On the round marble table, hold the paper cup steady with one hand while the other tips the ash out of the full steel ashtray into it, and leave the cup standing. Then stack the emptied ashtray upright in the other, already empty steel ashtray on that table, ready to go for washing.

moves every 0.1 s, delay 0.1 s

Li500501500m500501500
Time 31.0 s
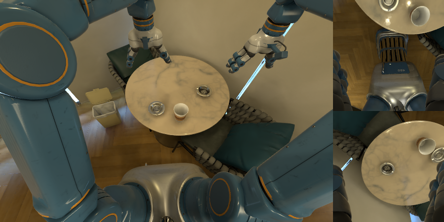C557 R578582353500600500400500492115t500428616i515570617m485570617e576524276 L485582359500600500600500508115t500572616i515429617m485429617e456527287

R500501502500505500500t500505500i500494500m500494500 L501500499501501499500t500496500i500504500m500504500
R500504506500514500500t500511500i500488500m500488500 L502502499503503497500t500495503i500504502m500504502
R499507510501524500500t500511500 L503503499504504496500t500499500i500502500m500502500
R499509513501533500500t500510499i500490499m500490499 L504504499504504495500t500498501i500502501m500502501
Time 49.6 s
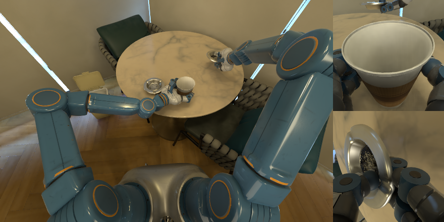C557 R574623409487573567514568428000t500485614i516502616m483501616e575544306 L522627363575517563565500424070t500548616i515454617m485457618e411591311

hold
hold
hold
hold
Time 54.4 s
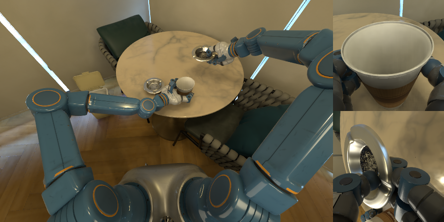C557 R556608398448569550570568480000t500485614i516502616m483501616e587545298 L522627363575517563565500424069t500547615i514454617m484457617e411591311

R481492491505477495500
R481493490505476495500
R482494490505476495500
R482495491504476495500
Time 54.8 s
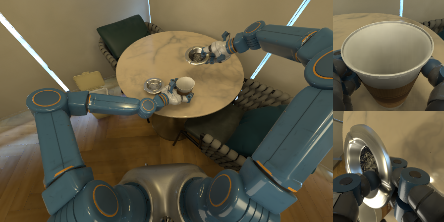C557 R547605394438570535577562512000t500485614i516502616m483501616e586547301 L522627363575517563565500424069t500547615i514454617m484457617e411591311

R481497491504476495500
R482498490505477495500
R483499490506478495500
R484499490508480495500
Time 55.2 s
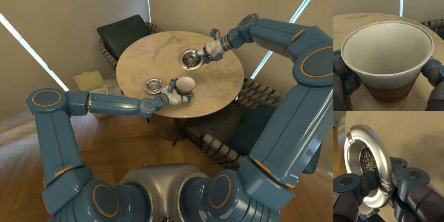C557 R540604391435573519573555540000t500485614i516501616m483501616e585549304 L522627363575517563565500424069t500547615i514455617m484457617e411591311

R487498490512485495500
R492495490517491496500
R496494489522495497500 Lt500497500i501504500m501503500
R498494488525498497500
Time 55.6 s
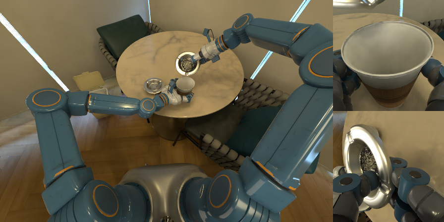C557 R536603387436573522566538564000t500485614i516501616m483501616e585546302 L522627363575517563564500424069t500547615i514455617m484457617e411591311

R499493487526500497500e516484465
R499492486526501498500
R499492486525500498500
R499492487524500498500
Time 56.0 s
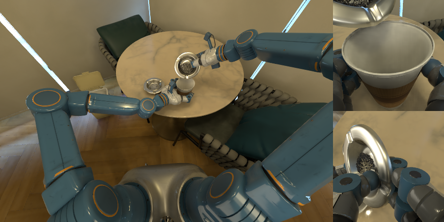C557 R535600380439560552567504574000t500485614i516501616m483501616e593539284 L522627363575517563564500424068t500547615i515455617m485457617e410591311

R499492488522500498500
R500492488520500498500
R499493488519500498500
R498494488519500499500
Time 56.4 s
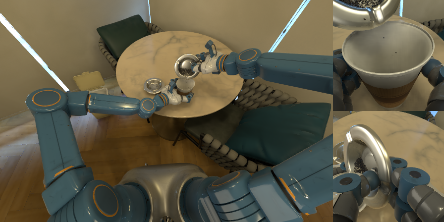C557 R534597375441543568567478571000t500485614i516501616m483501616e605546276 L522627363575517563564500424068t500547615i515455617m485457617e411591311

R498495488519500499500
R499496487519500498500
R499497487519499498500
R499498487519499499500
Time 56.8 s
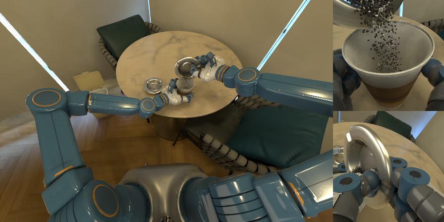C557 R534595370442526577566459563000t500485614i516501616m483501616e614557273 L522627363575518563564500424068t500547615i515455617m485457617e411591311

R499499487519500499500
R498500487518500499500
R498500488516500499500
R499501490513500499500
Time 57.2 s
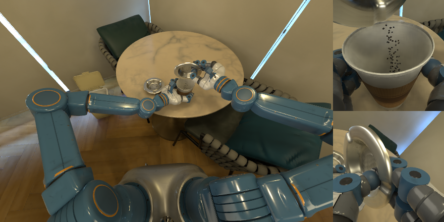C557 R533595364442504581565442550000t500485614i516501616m483501616e623577271 L522627363575518563564500424068t500547615i515455617m485457617e411591311

R499501493509500499500
R499500497505500500500
hold
hold
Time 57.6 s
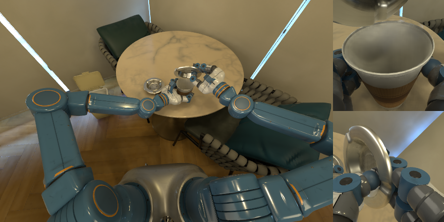C557 R533595362442495582565436542000t500485614i516501616m483501616e625588270 L522627363575518563565500424068t500547615i515455617m485457617e411591311

R500500499
hold
hold
hold
